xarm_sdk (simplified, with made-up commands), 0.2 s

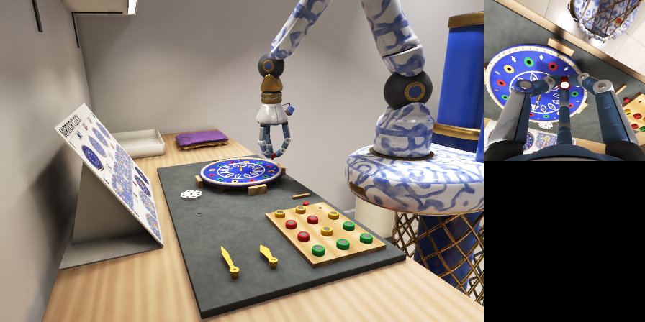R 359 -191 914, 0 1 -100, 6 100 1, 15, tips 0 -15 146, 14 8 146, -14 8 146. Base. Camera 741 656 1176, -30 -91 -29, -94 33 -4
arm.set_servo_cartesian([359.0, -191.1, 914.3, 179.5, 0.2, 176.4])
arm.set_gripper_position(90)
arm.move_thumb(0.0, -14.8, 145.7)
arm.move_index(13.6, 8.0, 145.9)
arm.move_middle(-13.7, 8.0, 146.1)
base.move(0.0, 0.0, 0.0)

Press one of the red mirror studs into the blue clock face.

arm.set_servo_cartesian([359.4, -213.7, 907.2, 180.0, 0.3, 176.4])
arm.set_gripper_position(0)
arm.move_thumb(0.0, 2.7, 135.9)
arm.move_index(-8.9, -5.0, 131.0)
arm.move_middle(9.2, -5.4, 130.9)
base.move(-0.1, -0.2, 0.0)
